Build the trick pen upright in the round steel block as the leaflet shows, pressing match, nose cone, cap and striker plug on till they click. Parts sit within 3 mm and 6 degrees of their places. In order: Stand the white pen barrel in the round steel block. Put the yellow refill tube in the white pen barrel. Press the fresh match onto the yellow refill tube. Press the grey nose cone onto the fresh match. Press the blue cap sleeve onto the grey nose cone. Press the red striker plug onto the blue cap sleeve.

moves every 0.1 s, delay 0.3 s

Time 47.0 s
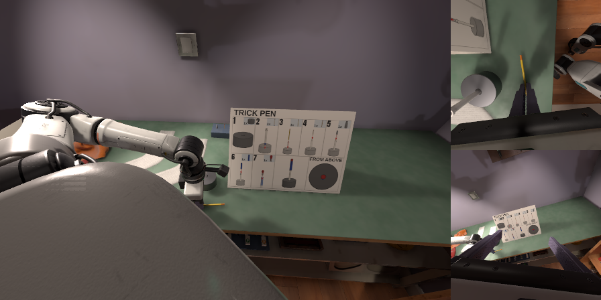C543 R578513257503558581590533473128e613526163 L478637325499600500505500400004e406551328 E546543

hold
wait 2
L508499500
L517497501
L525498502
L530500502
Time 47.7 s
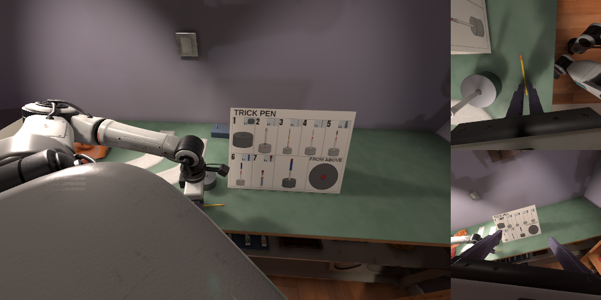C543 R578513257503558581590533473128e613526163 L478637325499600500505500400012e406551327 E546543

L532501501501500500500
L530500501
L523500501
L516502501500500499500
L508504500
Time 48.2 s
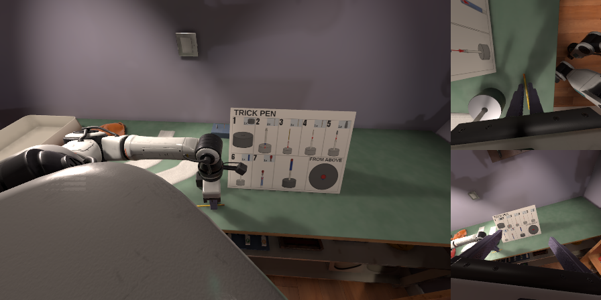C543 R578513257503558581590533473128e613526163 L492636325499600500506500400012e417571327 E546543

L502505500
L500504500
hold
hold
L500504500500500500497
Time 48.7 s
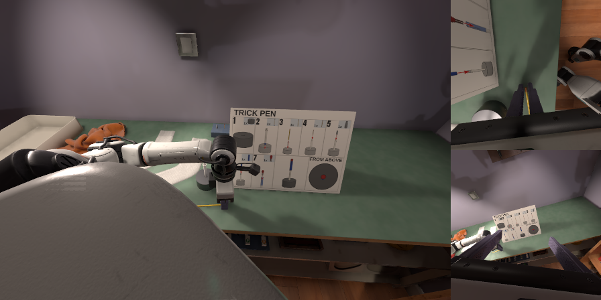C543 R578513257503558581590533473128e613526163 L499637326500600500506500400012e425577328 E546543

hold
hold
hold
L500504501500500500497
hold
hold
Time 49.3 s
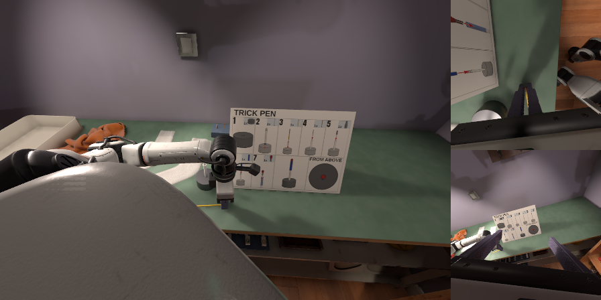C543 R578513257503558581590533473128e613526163 L499637326500600500506500400009e425577328 E546543

hold
L500499501
L500493501
L501486500
L502481500500501499500
L510480501499504494500
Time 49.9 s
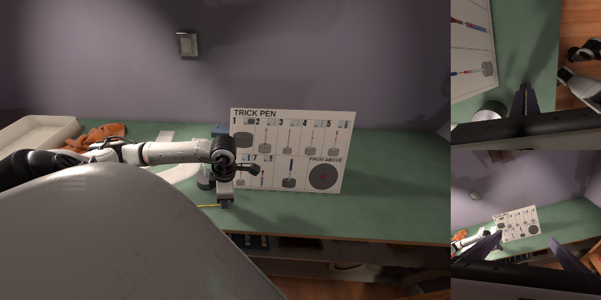C543 R578513257503558581590533473128e613526163 L499637326500600500505500400005e425577328 E546543

L518480502499506488500
L523479502499507485500
L526478502498508484500
L527477502498509483500
L526477503498508483500
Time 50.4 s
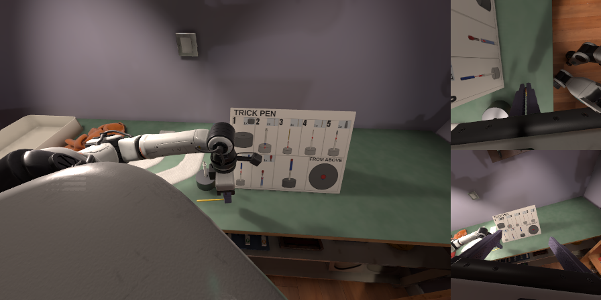C543 R578513257503558581590533473128e612526163 L504627326509600499500499400005e424574329 E546543

L525477502498508483500e492496497
L523477502498508483500e490498495
L516479502498508483500
L507481502497507483500
L498485502497504484500e468488483
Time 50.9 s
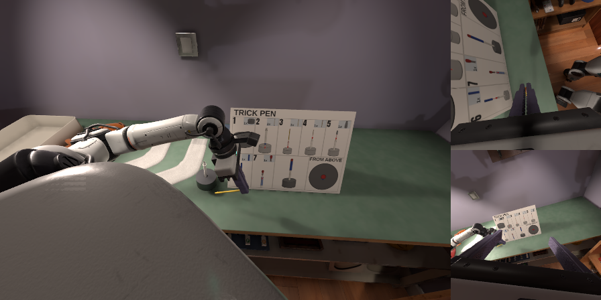C543 R578513257503558581590533473128e613526163 L518614327539592492484498401005e419570329 E546543

L491488502497501485500e470500474
L486489502496501485500e474515465
L479489503495501484500
L474489504495501483500
L472489503495501482500
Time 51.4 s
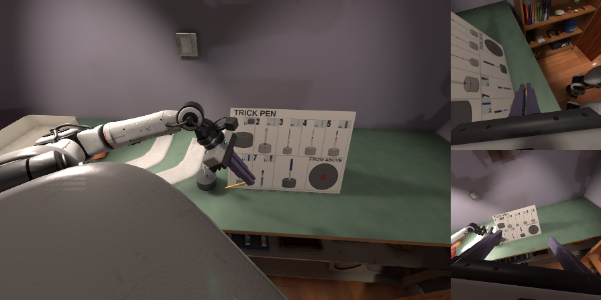C543 R578513257503558581590533473128e613526163 L520605328564575483474500403005e406566321 E546543

L472489502494501482500
L472488502494501482500
L470486502495501483500
L467483501495500483500
L464479499495499484500
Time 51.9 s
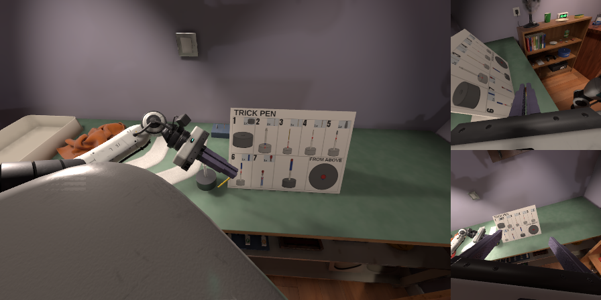C543 R578513257503558581590533473128e613526163 L507598330584548476472500404005e398582295 E546543

L460475499496497485500
L458474498496496486500
L460475498496496488500
L467478498497497490500
L476484498498498492500
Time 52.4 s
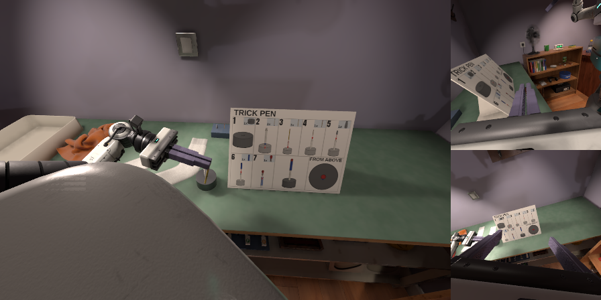C543 R578513257503558581590533473128e613526163 L487587332596518476476501403005e398588278 E546543

L486490498498499495500
L494496499
hold
L501500500
hold
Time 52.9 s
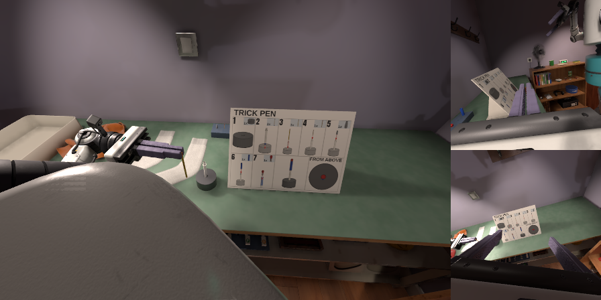C543 R578513257503558581590533473128e613526163 L471577331599501483483500401005e398589269 E546543

hold
hold
L504500507500499499500
L509499515
L514499523500498500500
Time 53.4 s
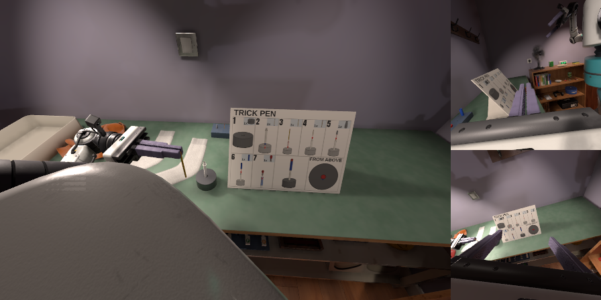C543 R578513257503558581590533473128e613526163 L471577331598500482482500402005e398589269 E546543

L517498529500497500500
L518499531500497500500
L517502529500497500500
L512505522
L507507513
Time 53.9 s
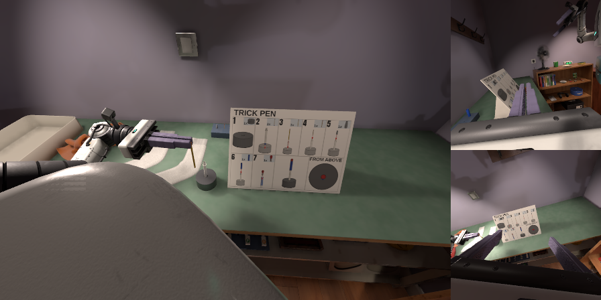C543 R578513257503558581590533473128e613526163 L477576342599499486486500401005e400590277 E546543

L504505506500499500500
L501502502
L500501500500499500500
hold
hold
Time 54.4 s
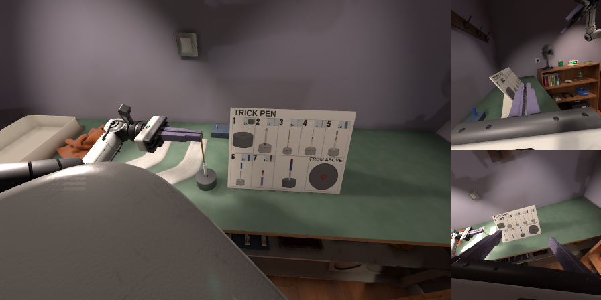C543 R578513257503558581590533473128e613526163 L482578351599499488488500401005e403591286 E546543

hold
L500502500
L500503500
L500504500
L500505500
L500505500
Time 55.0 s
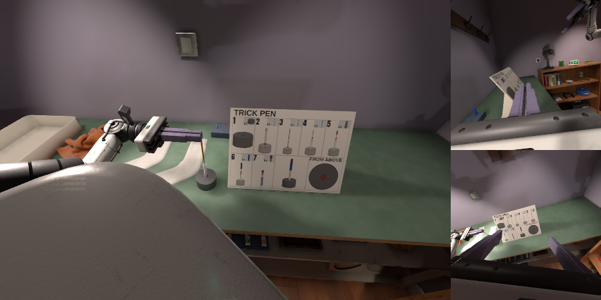C543 R578513257503558581590533473128e613526163 L482579351599499488488500401005e403591285 E546543

L500503500
L500502500
hold
hold
hold
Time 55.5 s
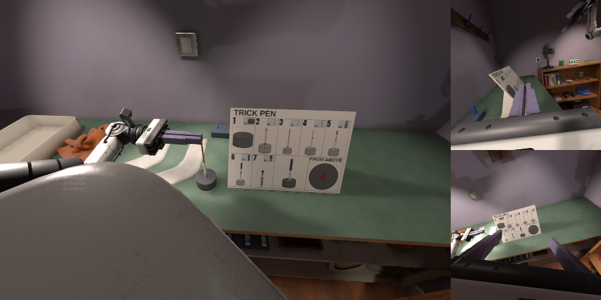C543 R578513257503558581590533473128e613526163 L482581351599499488488500401005e403592285 E546543

L500507500
L500515500
L500520500
L500522500
L500523500
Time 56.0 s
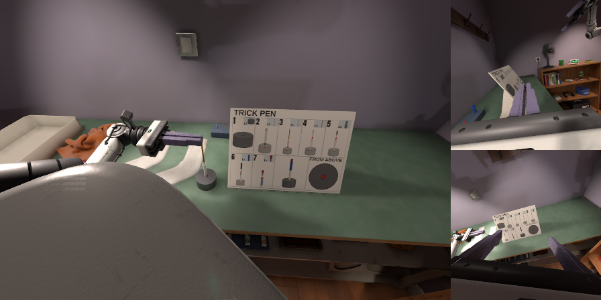C543 R578513257503558581590533473128e613526163 L482583351599499488488500401005e404592285 E546543

L500522500
L500522500
L500522500
L500520500
L500516500
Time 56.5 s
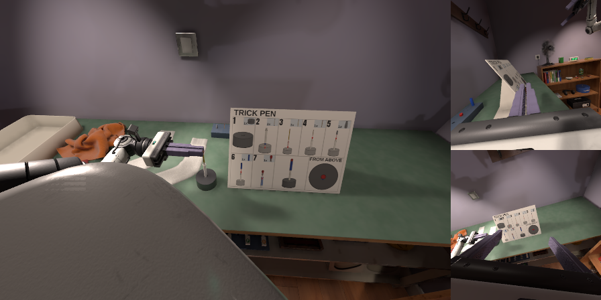C543 R578513257503558581590533473128e613526163 L482595351599499488488500401005e406595284 E546543

L500509500
hold
hold
hold
L500500500500500500513
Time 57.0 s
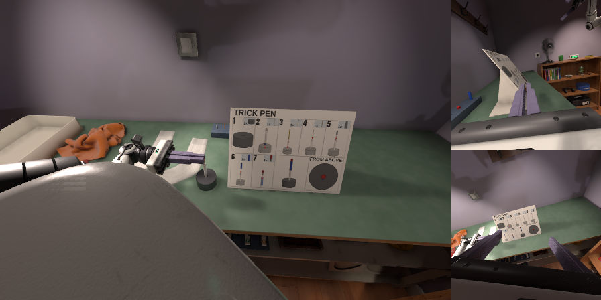C543 R578513257503558581590533473128e613526163 L482604351599499488488500401005e409597284 E546543

hold
hold
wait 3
L497492501
L494485501
L493483501500498502500
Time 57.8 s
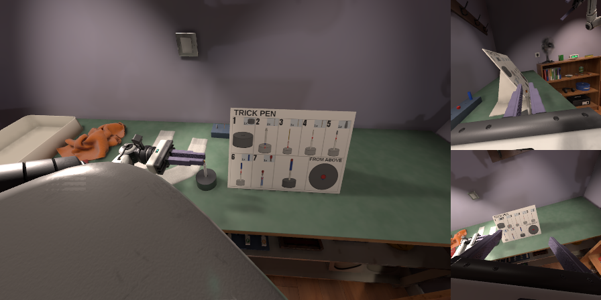C543 R578513257503558581590533473128e613526163 L482604351599499488488500401018e409597284 E546543

L494485503500495503500
L498491506500492505500
L502498511500488507500
L505504517500486509500
L506508523499486509500
